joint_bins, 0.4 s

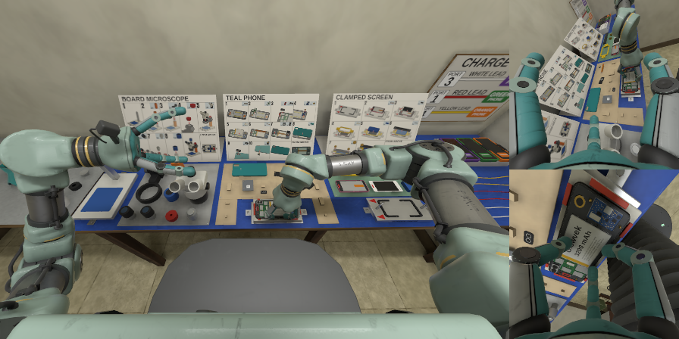R joints 78 32 -99 123 -136 94 65, 384 -92 44, 3 8 -100, -100 1 -3, 49, tips 0 -44 147, 18 11 145, -29 14 148. L joints 26 41 10 133 -106 91 -129, 404 168 331, 36 -90 -26, -93 -38 3, 142, tips 0 82 147, 71 -41 147, -71 -41 147. Torso joints 331. Base. Head 0 49. Camera 100 1 600, 66 0 -75, 0 -100 0

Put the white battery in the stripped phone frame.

128 128 128 128 128 128 128 98 128 127 128 122 121 126 134 128 126 128 128 128 128 128 128 128 255 128 128 128 128 128 128 128 128 128 128 128 128 128 128 128
